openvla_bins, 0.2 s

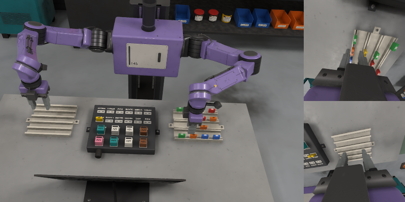R -449 18 1150, -5 67 74, -100 -4 -3, 46. L 163 112 1189, -5 68 73, 1 -74 68, 28. Base. Camera 1030, 5 -67 -74

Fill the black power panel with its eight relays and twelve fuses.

128 128 128 128 128 128 124 133 140 140 128 128 128 75 128 128 128
